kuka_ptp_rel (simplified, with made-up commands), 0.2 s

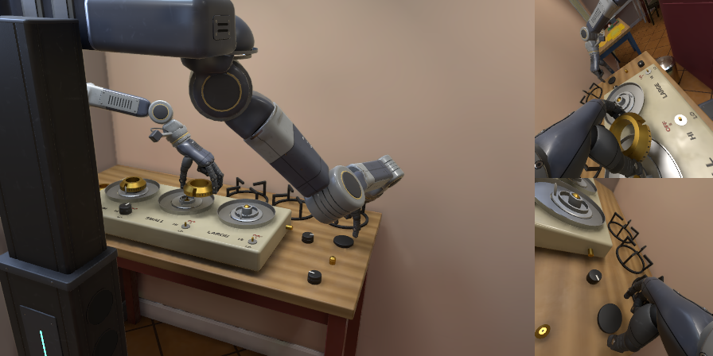R joints 59 49 -63 49 79 -67 -78, 530 -386 60, 0 -1 -100, 64 77 0, 48, tips 15 3 124, 15 90 125, 7 44 74, -10 41 66, -21 39 60. L joints 40 72 -107 97 86 -42 -27, 415 29 154, 0 1 -100, -17 99 1, 84, tips 15 3 124, 24 -96 125, 6 -96 125, -10 -42 56, -22 -42 51. Torso joints 694. Base. Camera -564 -544 637, 87 32 -37, 36 -93 3

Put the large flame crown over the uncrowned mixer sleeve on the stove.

R: PTP_REL {A1 -0.02, A2 -0.03, A3 0.00, A4 -0.06, A5 0.01, A6 0.04, A7 -0.07}
R: GRIP(47.8)
L: PTP_REL {A1 -10.01, A2 -0.42, A3 3.13, A4 -6.18, A5 0.60, A6 -0.79, A7 1.02}
L: GRIP(69.7)
L: SET_ring({ring_x -0.9, ring_y -1.1, ring_z -0.1})
